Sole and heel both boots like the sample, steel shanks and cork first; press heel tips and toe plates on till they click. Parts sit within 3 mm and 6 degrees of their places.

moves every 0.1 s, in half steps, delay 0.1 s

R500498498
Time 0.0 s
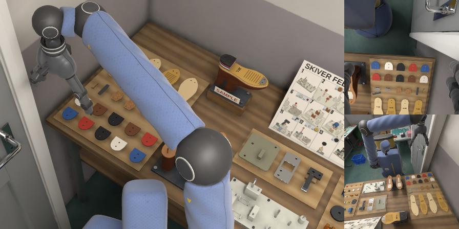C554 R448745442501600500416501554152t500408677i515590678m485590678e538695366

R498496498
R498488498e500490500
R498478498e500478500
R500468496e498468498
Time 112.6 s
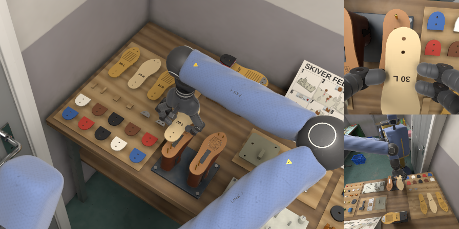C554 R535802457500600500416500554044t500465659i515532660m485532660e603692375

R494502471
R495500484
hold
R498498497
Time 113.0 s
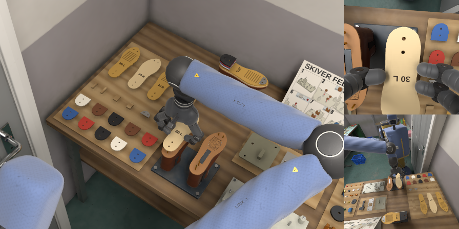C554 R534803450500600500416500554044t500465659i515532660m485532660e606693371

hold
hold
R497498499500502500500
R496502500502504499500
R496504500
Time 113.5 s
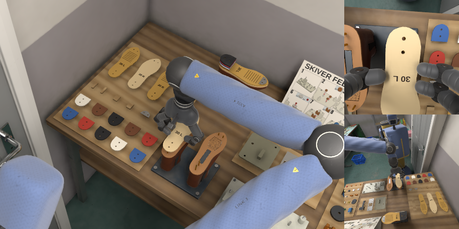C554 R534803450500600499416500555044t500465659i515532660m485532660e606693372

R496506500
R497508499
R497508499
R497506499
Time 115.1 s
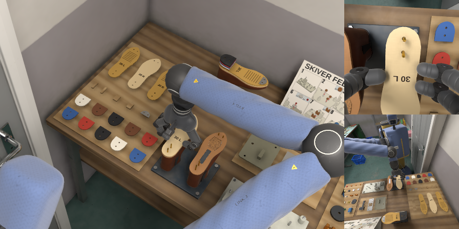C554 R534812450500600500417500555044t500465659i515532660m485532660e607697375

hold
R499498498
hold
hold
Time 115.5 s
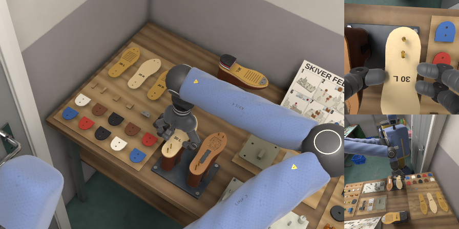C554 R534812450500600500417500555044t500465659i515532660m485532660e607698375

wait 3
Rt500508496i500495499m500494498
R496498498t500503499i500498500m500498500
Rt500499501i500501500m500501500
Rt500499502i500502500m500502500
R497498499t500497505i500503500m500503500
hold
hold
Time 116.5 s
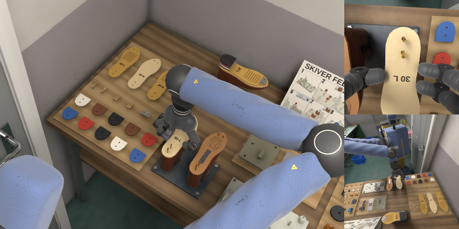C554 R534812450500600500417500555047t500464662i515534660m485534660e607697375

Rt500497502
Rt500497501
hold
R499500498t500497500
R498494501t500498499
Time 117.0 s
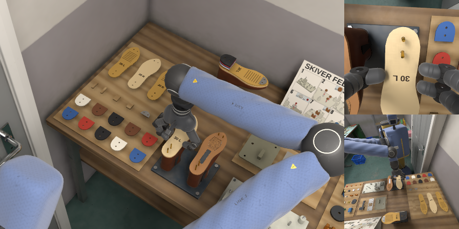C554 R534812450500600500417501555048t500464662i515534660m485535660e607697375

R496484505t500498498
R492472517t500501498i500502502m500502502
R486466530t500501500i500502503
R480466548t500500501
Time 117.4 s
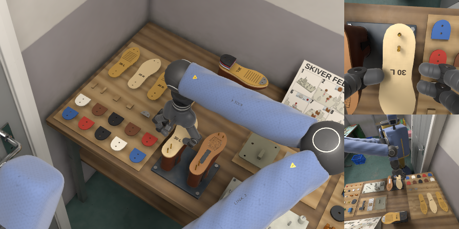C554 R533808453500600500417500555051t500463660i515535661m485536662e606696375

R474472564m500500501e462484545
R469486578e454490559
R465500588e449500569
R463516596e447512578
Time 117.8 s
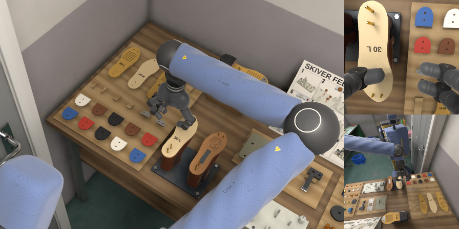C554 R527804468500600499417500555052t500462661i515536663m485537663e597692385

R464528598e446520580
R462536599e445528582
R462536599503498501500e443530578
R462536599e439532576
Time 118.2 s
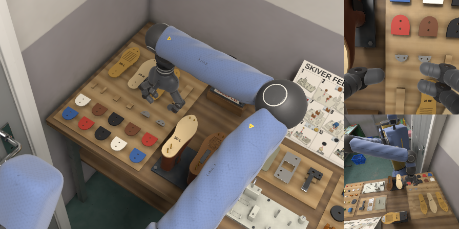C554 R519812493500600499416501555052t500462661i515536663m485536663e580697407

R463536596
R461538597
R462538599504498500500
R462538599e423542569
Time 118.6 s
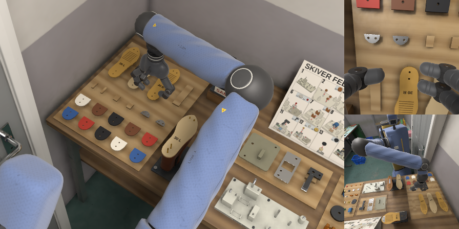C554 R510820515499600499416500554052t500462661i515536663m485536663e564705423

R463536596e416542566
R464534590e416546562
R468532586
R473526571
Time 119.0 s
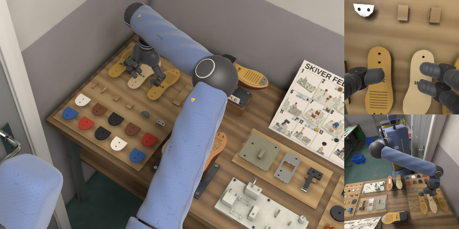C554 R504828533499600499416500554052t500462661i515536663m485536663e549711434

R478518556
R486512537503498498500
R492506521
R495502508
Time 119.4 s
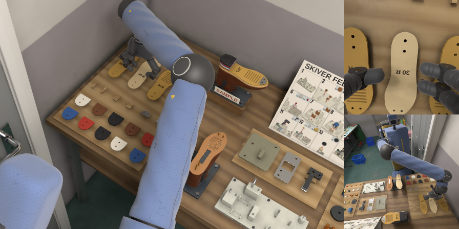C554 R499832545500600500415500553052t500462661i515536663m485536663e535719442

hold
hold
R498502501t500501499
R498510501i500499499m500499499
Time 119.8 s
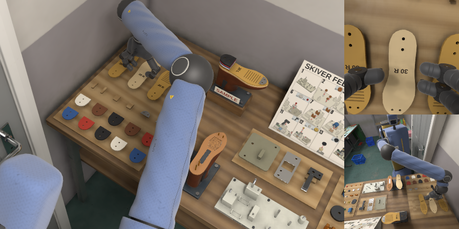C554 R499832545500600500415500553051t500462661i515536663m485536663e535719442

R500520500
R500528500498500501500i500499499
R500528500
R497526499
